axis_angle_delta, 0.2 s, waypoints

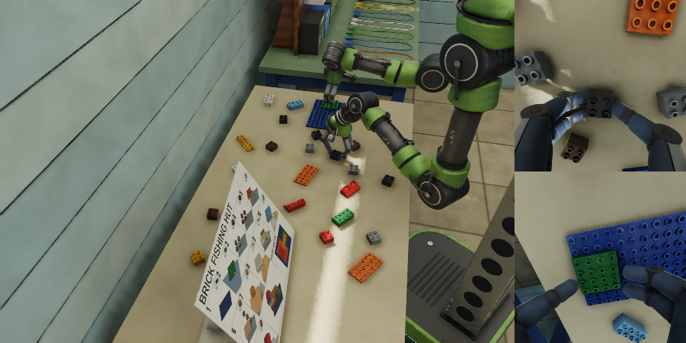R 676 -47 780, 2 4 -100, -42 91 2, 50, tips 0 -34 130, 12 33 131, -12 33 131. L 458 181 763, 0 0 -100, 97 26 0, 26, tips 0 21 144, 12 -22 146, -12 -22 146. Base. Camera -234 1116 1724, 57 -47 -67, -66 -75 -4

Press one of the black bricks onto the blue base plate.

right position: -2.8 -0.2 2.0; rotation: 0.36 -0.28 -0.89 21.6; gripper: 4.9; thumb: 0.0 0.0 0.1; index: 0.0 0.0 0.1; middle: 0.0 0.0 0.1
left position: 0.0 0.0 1.0; rotation: -0.27 0.16 0.95 0.8; gripper: 1.2; thumb: 0.0 -2.0 -0.8; index: 0.0 1.7 -0.6; middle: 0.0 1.7 -0.6
base: 0.0 0.1 0.0
